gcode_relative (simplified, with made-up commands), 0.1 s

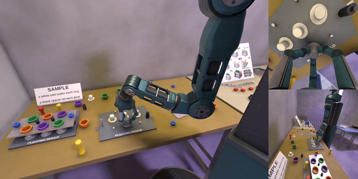R 319 188 54, 0 0 -100, -100 -6 0, 21, tips 0 -18 152, 18 10 152, -15 9 152. Base. Camera -123 413 511, 74 -47 -49, -55 -83 -3

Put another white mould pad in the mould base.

G91 G1 X0.0 Y0.1 Z-2.0 A0.0 B0.0 C0.0 S6.0
